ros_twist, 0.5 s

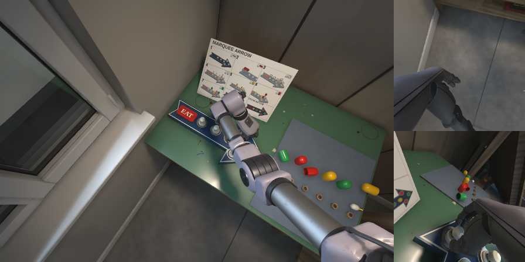R 467 -333 892, 0 0 -100, -77 -64 0, 34, tips 15 22 124, 23 71 125, 5 71 125, -11 40 66, -27 38 59. L -168 257 660, -79 -9 -61, -61 -3 79, 96, tips 15 12 123, 26 -105 124, 5 -106 125, -16 -106 122, -40 -102 103. Base. Camera 214 -15 1733, 35 -10 -93, -27 -96 0

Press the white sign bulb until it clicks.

right_twist: {linear: {x: 0.001, y: 0.004, z: 0.000}, angular: {x: 0.00, y: 0.00, z: 1.90}}
right_gripper: {position: 0.034}
right_thumb: {thumb_x: 0.000, thumb_y: 0.000, thumb_z: 0.000}
right_index: {index_x: 0.000, index_y: 0.000, index_z: 0.000}
right_middle: {middle_x: 0.000, middle_y: 0.000, middle_z: 0.000}
right_ring: {ring_x: 0.000, ring_y: 0.000, ring_z: 0.000}
right_little: {little_x: 0.000, little_y: 0.000, little_z: 0.000}
left_twist: {linear: {x: 0.000, y: 0.000, z: 0.000}, angular: {x: 0.00, y: 0.00, z: 0.00}}
left_gripper: {position: 0.096}
left_thumb: {thumb_x: 0.000, thumb_y: 0.000, thumb_z: 0.000}
left_index: {index_x: 0.000, index_y: 0.000, index_z: 0.000}
left_middle: {middle_x: 0.000, middle_y: 0.000, middle_z: 0.000}
left_ring: {ring_x: 0.000, ring_y: 0.000, ring_z: 0.000}
left_little: {little_x: 0.000, little_y: 0.000, little_z: 0.000}
cmd_vel: {linear: {x: 0.000, y: 0.000}, angular: {z: 0.000}}
